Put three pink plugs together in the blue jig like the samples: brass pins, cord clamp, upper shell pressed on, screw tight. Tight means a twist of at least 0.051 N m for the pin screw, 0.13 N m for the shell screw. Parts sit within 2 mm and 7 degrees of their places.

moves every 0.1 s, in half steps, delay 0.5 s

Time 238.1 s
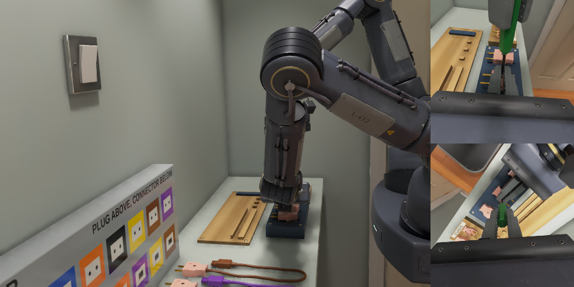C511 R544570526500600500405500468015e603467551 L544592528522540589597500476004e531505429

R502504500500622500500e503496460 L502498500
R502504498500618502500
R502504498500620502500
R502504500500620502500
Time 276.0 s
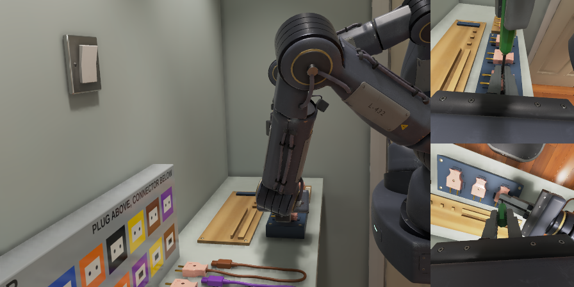C511 R540570510499600500516500401015e610486483 L540592512521540589597500477004e536501421

R502500502500492500500
R502494500500450500500 L502502502
R500490500500404500500e497466542
R498492502500382498500e495462552
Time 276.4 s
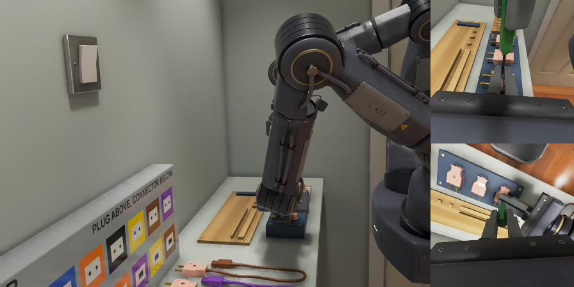C511 R540571510499600500524501403025e610485484 L540592512521540589597500476004e536501421

R500496502500380500500e494462555
R502498500500378500500
R502498502500378500500
R502500502500380500500
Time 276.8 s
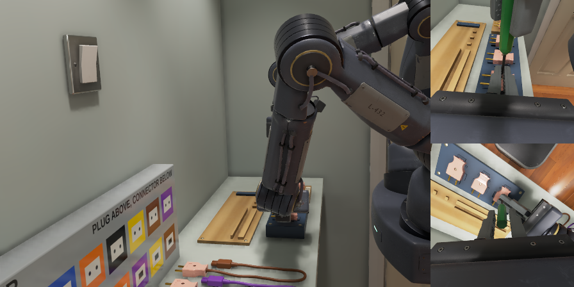C511 R540570510500600500556500417024e610481488 L540592512521540589597500476004e535501421

R502500502500378500500
R502498502500378500500e487482554
R502498502500380500500
R502500502500380500500
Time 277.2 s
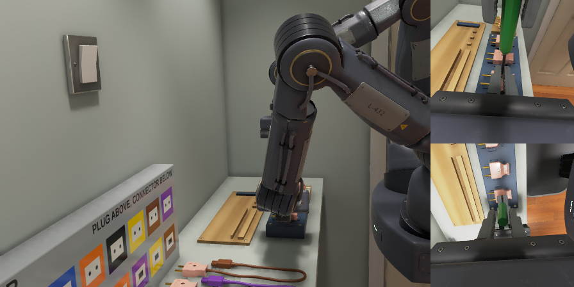C511 R540570510500600500600500492024e608474501 L540592512521540589597500476004e535501421

R502500502500376500500
R502498502500378500500
R502498502500376500500e485496544
R502498502500378500500
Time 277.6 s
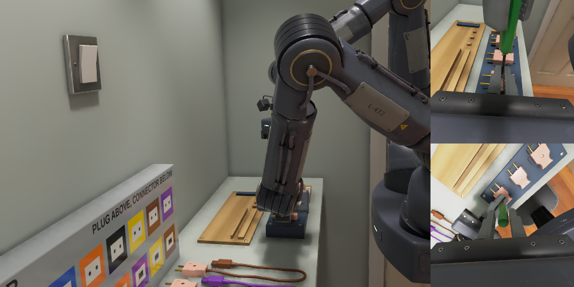C511 R540570510499600500569500572024e606469513 L540592512521540589597500476004e535501421

R502500502500378500500
R502500502500380500500
R502498502500380500500
R502498500502380500500e487502532
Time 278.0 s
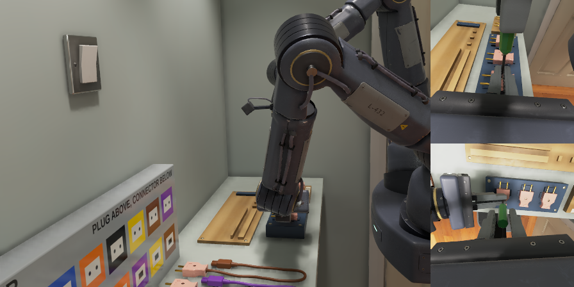C511 R540570510500600500486500599024e603467525 L540592512521540589597500476004e536501421

R502498500500376500500
R504500499500376500500
R502500502500378500500
R502500502500378500500e490506527
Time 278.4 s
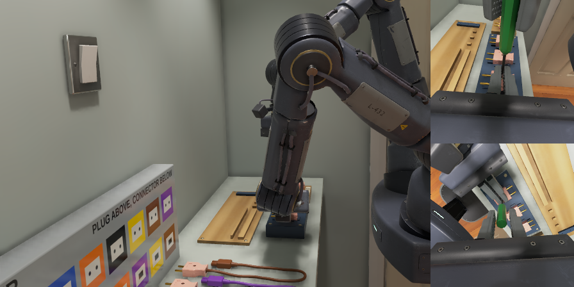C511 R540570510500600500414500551024e600467534 L540592512521540589597500476004e536501421

R502498502500376500500
R502498502500378500500
R502498502500378500500
R502500502498376500500
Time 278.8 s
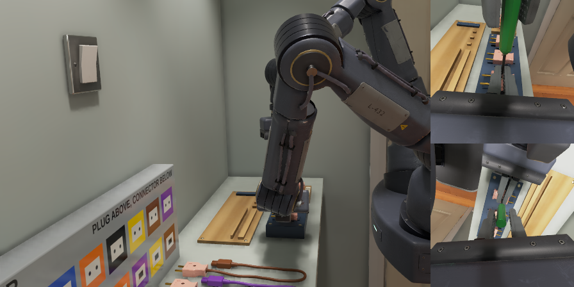C511 R540570510500600500406500465024e597468541 L540592512521540589597500476004e536501421

R502500500498388500476e489508523
R502500500500428500500
R502500500500472500500
hold
